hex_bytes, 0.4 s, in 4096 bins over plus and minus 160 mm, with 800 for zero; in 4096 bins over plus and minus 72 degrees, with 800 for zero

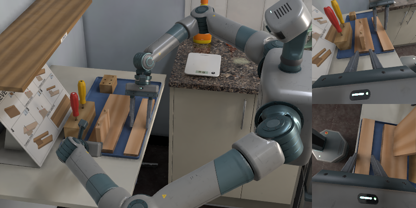R -70 1105 1469, -8 88 -46, -99 0 17, 54. L -231 1052 1276, 14 57 81, 99 0 -17, 40. Base. Camera 1136, 0 56 83, 100 0 0

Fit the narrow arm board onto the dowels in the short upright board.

8867FE6FA7FD82E7FDA73800800800800800800B0B800800800
